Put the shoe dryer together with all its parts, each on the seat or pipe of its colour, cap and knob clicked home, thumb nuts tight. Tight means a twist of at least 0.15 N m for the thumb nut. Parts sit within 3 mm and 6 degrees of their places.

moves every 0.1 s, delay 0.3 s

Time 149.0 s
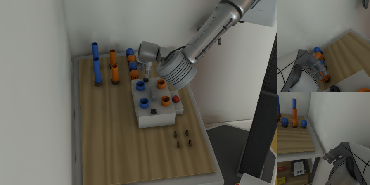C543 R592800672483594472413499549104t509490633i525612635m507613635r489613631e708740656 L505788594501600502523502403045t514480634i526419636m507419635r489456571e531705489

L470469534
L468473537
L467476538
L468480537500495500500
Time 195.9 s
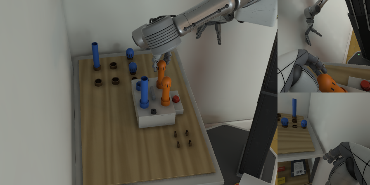C543 R592800672483594472413499549104t509490633i525612635m507613635r489613631e708740656 L523773582501600498439499421059t512487634i526411635m507411635r489457567e518674493

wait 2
L500492498
L500479498
L497475504500499500500e496486504
L490481515501497500500e490494513
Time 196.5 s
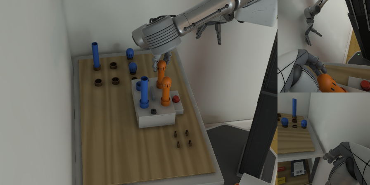C543 R592800672483594472413499549104t509490633i525612635m507613635r489613631e708740656 L523773582501600498439499421059t512487634i526411635m507412635r489457571e518674493

L483496525501495500500e484506521
L477515531500494500500
L475526534500493500500
L476530535501492501500
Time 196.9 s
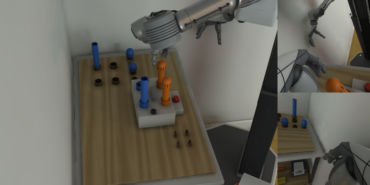C543 R592800672483594472413499549104t509490633i525612635m507613635r489613631e708740656 L521764585501600498441499419059t512487634i526411635m507412635r489457571e517669493

L477531534501492501500
L477531534501493501500
L477531534501493502500e489528538
L477532534501492502500e491527539
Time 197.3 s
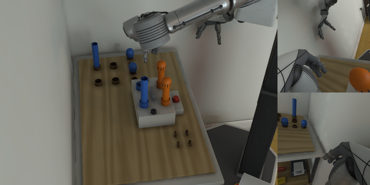C543 R592800672483594472413499549104t509490633i525612635m507613635r489613631e708741656 L510773600502600498449499414059t512487634i526411635m507412635r489457571e509679506

L477531532501492501500e494528539
L478530531501493501500e497528539
L481526528501494502500e499525536
L485521522501495502500e500520530
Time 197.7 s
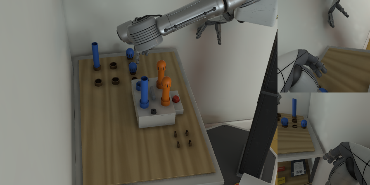C543 R592800672483594472413499549104t509490633i525612635m507613635r489613631e708740656 L500787616501600499459500409059t512487634i526411635m507412635r489457571e505691521

L490514513501496502500e500513522
L496506505501498501500e501507512
hold
hold
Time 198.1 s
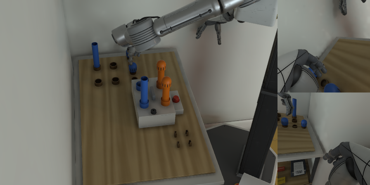C543 R592800672483594472413499549104t509490633i525612635m507613635r489613631e708740656 L491798628501600500468500405059t512487634i526411635m507412635r489457571e504701535

hold
L500512498500500501500t501497500i500504500m500503500
L500523498499500501500t501495500i500505500m500505500
L501524499i500505500
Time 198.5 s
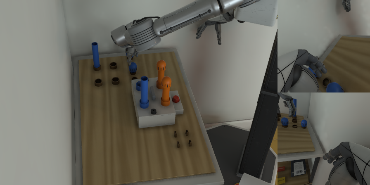C543 R592800672483594472413499549104t509490633i525612635m507613635r489613631e708740656 L490800630500600500469500405059t512487634i526411635m507412635r489457571e504702536

L501519499t501496500i500505500m500504500
L502515498t501496500i500505500m500504500
L501511498t501496500i500505500m500504500
Lt501496500i500505500m500504500
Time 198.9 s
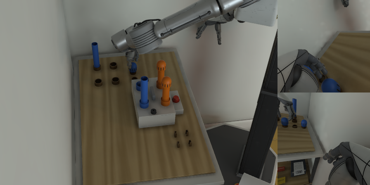C543 R592800672483594472413499549104t509490633i525612635m507613635r489613631e708740656 L489807630500600499469499405051t513483634i526416635m507416635r489457571e506707539

Lt501496500i500505500m500504500
Lt501496500i500505500m500504500
L501500499t500499500i500501500m500504500
Lm500499500
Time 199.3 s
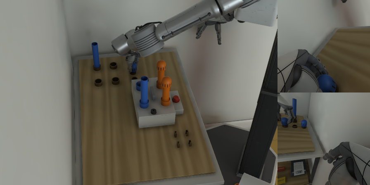C543 R592800672483594472413499549104t509490633i525612635m507613635r489613631e708740656 L490812630500600499469499405041t514479634i526422635m507421635r489457571e508711541

L501499499t501488498i499506499m500504499r500500499
L501494498t502477494i498511497m500509497r500500497
L501488498t502478494
L501482499t502478495i498513497m500511497r500500497e494487500
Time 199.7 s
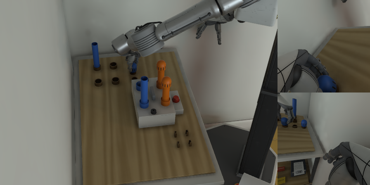C543 R592800672483594472413499549104t509490633i525612635m507613635r489613631e708740656 L490812630500600499469499405038t514478634i526424636m507424635r489457571e508711541

L501477496t501480495r500500497
L503474484500496500500t501480495r500500497
L506473470500492500500t501479495m500510497r500500497
L508470460501490500500t502477494r500499497
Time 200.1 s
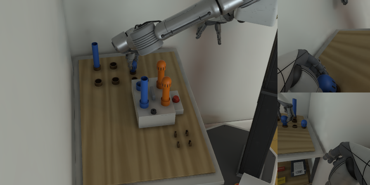C543 R592800672483594472413499549104t509490633i525612635m507613635r489613631e708740656 L490808630499600499469499405034t514475634i526424635m507424635r489457568e506707539

L509468456501489500500t502474493i499514497m500512496r500499497
L509467454500489499500t502471491i498516496m500513495r500499497
L510468455500489499500t502471491m499514495
L509468455500489499500t502471491r500499498
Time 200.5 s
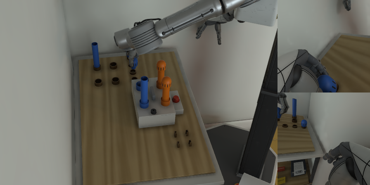C543 R592800672483594472413499549104t509490633i525612635m507613635r489613631e708740656 L491796619499600500479499402034t514475634i526425635m507425635r489456564e506697524

L509468454500489499500t502471491
L509468454501489499500t502471491r499498499
L509469454500489500500t502471491
L509468454500489500500t502471491
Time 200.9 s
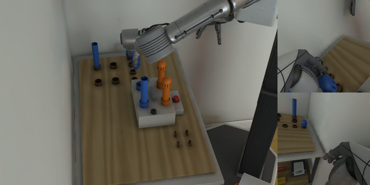C543 R592800672483594472413499549104t509490633i525612635m507613635r489613631e708740656 L495781600499600499495499400034t514475634i526425636m506425635r489455561e514688501

L508468454500489499500t502471491
L508469454500489499500t502471491
L509470454500488499500t502471491
L508471454500489500500t502471491
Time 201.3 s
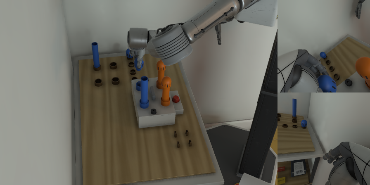C543 R592800672483594472413499549104t509490633i525612635m507613635r489613631e708740656 L498767581499600500512500401034t514475634i526425636m506425635r488453560e527675482

L508475456500490500500t502471491
L507486463500492499500t501471491
L506496472500494499500t501471491
L502501485500496500500t501471491
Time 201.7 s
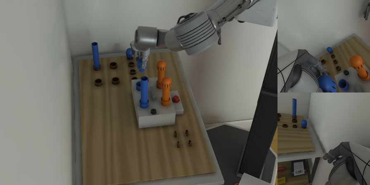C543 R592800672483594472413499549104t509490633i525612635m507613635r489613631e708740656 L502753562499600500528500404034t514475634i526425636m506425635r488453560e543655471

L501502494t501471491
Lt501471491
Lt501471491
Lt501471491
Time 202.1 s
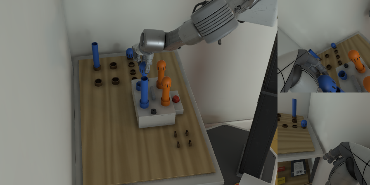C543 R592800672483594472413499549104t509490633i525612635m507613635r489613631e708740656 L504749550500600500538500407034t514475634i526425636m506425635r488453560e552645468

Lt501471491
Lt501471491
Lt501471491
Lt501471491i498516495
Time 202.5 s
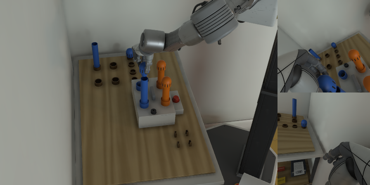C543 R592800672483594472413499549104t509490633i525612635m507613635r489613631e708740656 L504749550500600500538500407034t514475634i526425636m506425635r488453560e552645468

L501501498t500471491
Lt500471491
Lt500471491
L501505499t500471491
L501512500t500471491
L501515500t500471491
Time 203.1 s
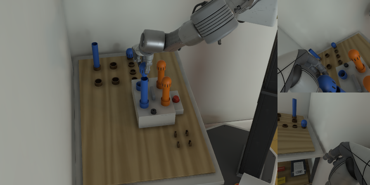C543 R592800672483594472413499549104t509490633i525612635m507613635r489613631e708740656 L504750550500600500538500407034t514475634i526425635m506425635r488453560e552645468

L501513499t500471491
L501509498t500471491
Lt500471491
Lt500471491m501513495
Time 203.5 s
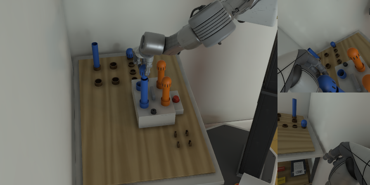C543 R592800672483594472413499549104t509490633i525612635m507613635r489613631e708740656 L504753551500600500538500407034t514475634i526425635m506425635r488453560e550649468

Lt500471491
L501501499t500471491
L501504499501500500500t501461485i497521494m499518493
L501508498502500500500t501462486i497520494m499517493
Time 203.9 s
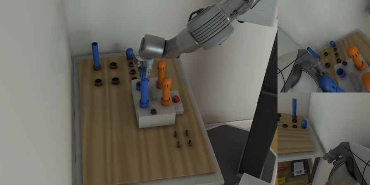C543 R592800672483594472413499549104t509490633i525612635m507613635r489613631e708740656 L504755550500600500538500407034t514475634i526425635m506425635r488453560e550651468

L501512498t502460484i497521493m499518492
L501513498t502459483i497522492m499519492
L501511498t502459483
L501509498t502459483
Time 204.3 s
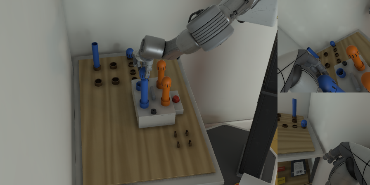C543 R592800672483594472413499549104t509490633i525612635m507613635r489613631e708740656 L504757551500600501538501407033t514475634i526425635m507425635r488453560e549652468

L501508498t502459484i496522493
L501505498t505458483
L501503498t505458483
Lt505458483
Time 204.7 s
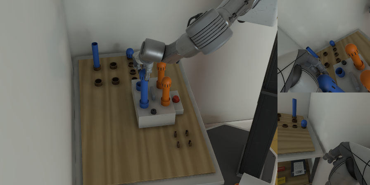C543 R592800672483594472413499549104t509490633i525612635m507613635r489613631e708740656 L504759551500600502538502407033t515474633i527426635m506426634r488453560e549654468

Lt505458483
Lt505458483
Lt505458483
L501503497t502478494i499511497m500510497
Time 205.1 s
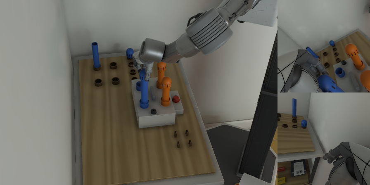C543 R592800672483594472413499549104t509490633i525612635m507613635r489613631e708741656 L504759551500600501537501407033t515474633i526426635m506425634r488453560e549654468

L501502497t500499500i500501500m500501500
L501501497t500501500i500499500m500499500
hold
Lt500500499i500499500
Lm500499500
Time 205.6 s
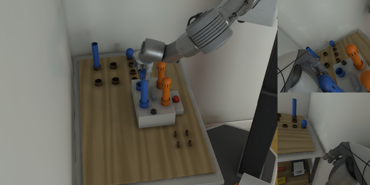C543 R592800672483594472413499549104t509490633i525612635m507613635r489613631e708740656 L504759550500600502538501407036t514476634i526424635m506424635r488453560e549654468

L501494498t499504500i499495500m500496500
L501480498t499508500i499491500m500490500r500502505
L499468502t499507501i499492500m501491500r500501505
L495462509t499503501i500497500m501496501r501501506
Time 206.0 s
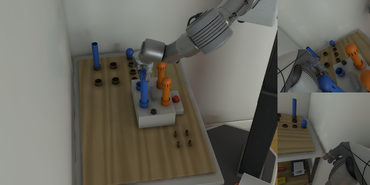C543 R592800672483594472413499549104t509490633i525612635m507613635r489613631e708740656 L504759550500600502538502407038t514477633i526423635m506423635r488453560e549654468

L488470520500499500500m501501500r501501506
L478487533t500499500
L471503540500499500500t500499500m500501500r500501504
L469511541r500501502e457542520
